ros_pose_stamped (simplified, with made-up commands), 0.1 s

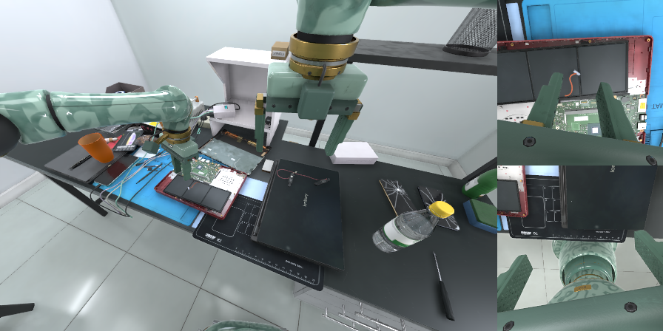R 438 -55 315, 0 0 -100, 0 -100 0, 110. L 529 242 106, -19 13 -97, 55 83 0, 37. Camera 211 7 502, 68 6 -73, 8 -100 0
right_pose: {position: {x: 0.4378, y: -0.0550, z: 0.3151}, orientation: {x: 1.000, y: 0.000, z: -0.001, w: 0.001}}
right_gripper: {position: 0.1100}
left_pose: {position: {x: 0.5293, y: 0.2422, z: 0.1057}, orientation: {x: -0.286, y: -0.951, z: -0.034, w: 0.111}}
left_gripper: {position: 0.0371}

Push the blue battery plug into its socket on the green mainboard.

right_pose: {position: {x: 0.4380, y: -0.0549, z: 0.3151}, orientation: {x: 1.000, y: 0.000, z: -0.001, w: 0.001}}
left_pose: {position: {x: 0.5288, y: 0.2436, z: 0.0870}, orientation: {x: -0.347, y: -0.928, z: -0.049, w: 0.125}}
left_gripper: {position: 0.0271}
